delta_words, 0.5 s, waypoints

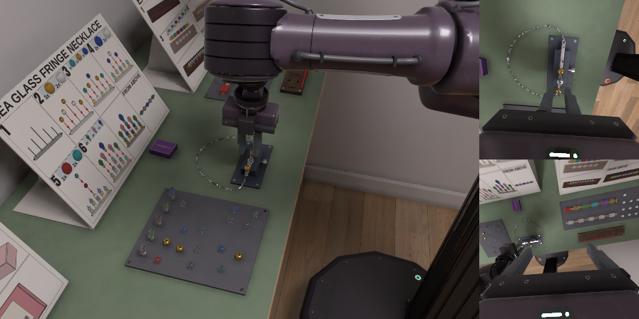R 10 363 983, 0 100 0, 35 0 94, 110. L 26 651 728, 0 100 0, 97 0 -26, 21. Camera 724, 0 68 73, 100 -1 0

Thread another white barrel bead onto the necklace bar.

R near 2 tipaway 0 L left 37 down 24 near 138 tipaway 0
